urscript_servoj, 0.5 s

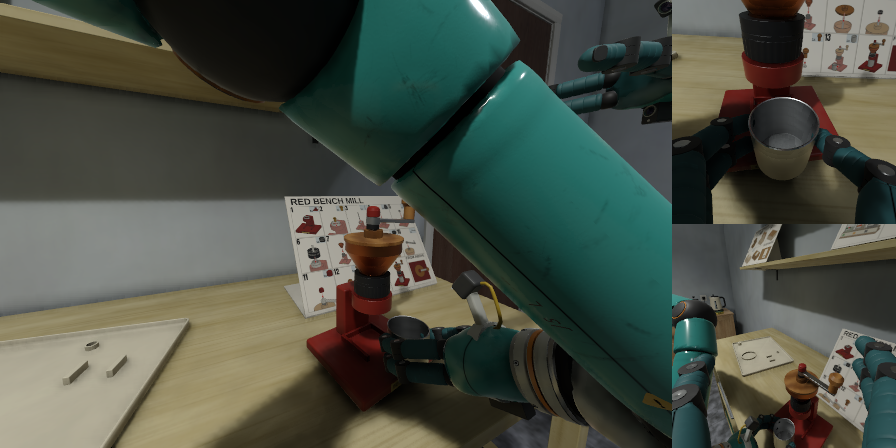R joints 48 45 9 91 121 -82 42, 488 -193 385, 11 99 -7, 99 -10 6, 126, tips 0 -75 146, 12 74 147, -12 74 147. L joints 110 -10 -117 69 -117 94 51, 498 -70 68, 77 47 -43, 51 -86 -1, 52, tips 0 35 145, 12 -35 147, -12 -34 147. Torso joints 479. Base. Camera 200 9 274, 99 9 -14, 9 -100 0
servoj([0.8437, 0.7909, 0.1602, 1.5855, 2.1189, -1.4396, 0.7379]) # right
rq_move(0) # right
set_thumb([0.000, -0.075, 0.146]) # right
set_index([0.012, 0.074, 0.147]) # right
set_middle([-0.012, 0.074, 0.147]) # right
servoj([1.9188, -0.1768, -2.0495, 1.2054, -2.0461, 1.6421, 0.8928]) # left
rq_move(149) # left
set_thumb([0.000, 0.035, 0.145]) # left
set_index([0.012, -0.035, 0.147]) # left
set_middle([-0.012, -0.034, 0.147]) # left
set_torso([0.479])
set_base([0.000, 0.000, 0.0000])

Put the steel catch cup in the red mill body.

servoj([1.8994, -0.1832, -2.0644, 1.1964, -2.0545, 1.6354, 0.9017]) # left
rq_move(179) # left
set_thumb([0.000, 0.023, 0.143]) # left
set_index([0.012, -0.025, 0.145]) # left
set_middle([-0.012, -0.026, 0.146]) # left
